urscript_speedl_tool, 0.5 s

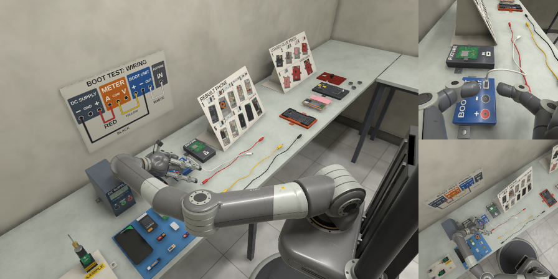R -179 808 851, 64 48 60, 69 0 -72, 26, tips 0 -25 158, 30 124 157, 0 24 160, -30 125 157. Base. Camera 1721, -4 63 77, 100 6 0

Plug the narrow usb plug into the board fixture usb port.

speedl(in_tool([0.009, 0.000, -0.013, 0.00, 0.00, 0.00]), a=5)
rq_move(212)
set_thumb([0.000, 0.000, 0.000])
set_index([0.000, 0.000, 0.000])
set_middle([0.000, 0.000, 0.000])
set_ring([0.000, 0.000, 0.000])
set_base([0.000, 0.000, 0.000])
